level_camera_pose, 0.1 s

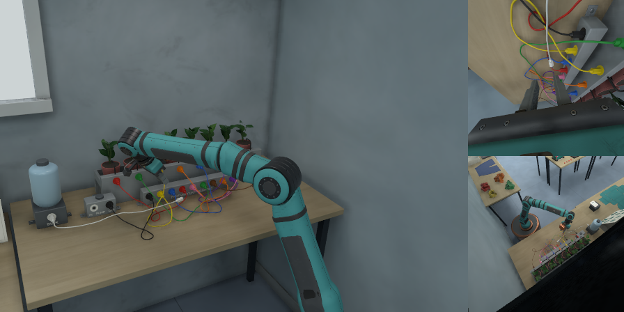R -238 742 1439, 39 84 38, -70 0 72, 29. Camera 910, 2 40 92, 100 -5 0
R440686610539584538430500572029

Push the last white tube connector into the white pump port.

R442687611539584538430500572029
